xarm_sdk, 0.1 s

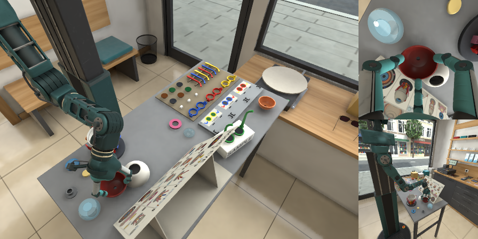R 121 451 75, 0 0 -100, -96 -27 0, 71, tips 0 -42 152, 39 22 152, -39 22 152. Base. Camera 224 821 759, -51 -41 -75, -63 78 1
arm.set_servo_cartesian([121.3, 450.7, 74.9, -180.0, -0.1, -74.6])
arm.set_gripper_position(410)
arm.move_thumb(0.0, -42.5, 152.2)
arm.move_index(38.9, 22.5, 152.1)
arm.move_middle(-38.5, 22.2, 152.0)
base.move(0.0, 0.0, 0.0)

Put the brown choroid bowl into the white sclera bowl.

arm.set_servo_cartesian([121.2, 450.9, 90.6, -180.0, -0.2, -74.6])
arm.set_gripper_position(325)
arm.move_thumb(0.0, -36.3, 150.9)
arm.move_index(28.0, 16.5, 150.1)
arm.move_middle(-27.6, 16.3, 149.9)
